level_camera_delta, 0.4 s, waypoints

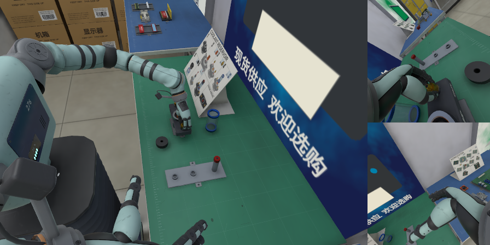R -13 273 107, 27 48 83, 82 33 -46, 81, tips 13 -10 103, 18 89 104, 3 90 105. L 17 715 638, 0 100 1, -54 -1 84, 16, tips 14 -26 104, 20 -54 105, 5 -54 105. Base. Camera 801, 2 74 67, 100 -3 0

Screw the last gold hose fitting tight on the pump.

R501500501500500500500 L502500502499597500485t500486495i499509498m500507498 B500500500
